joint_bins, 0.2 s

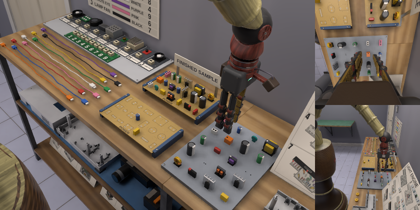R joints 22 37 26 74 1 43 -107, 651 -250 84, -1 1 -100, 99 -11 -1, 38. Torso joints 261. Camera 45 -475 668, 60 46 -65, 62 -78 1

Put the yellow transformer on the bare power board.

139 147 118 105 129 143 117 73 128
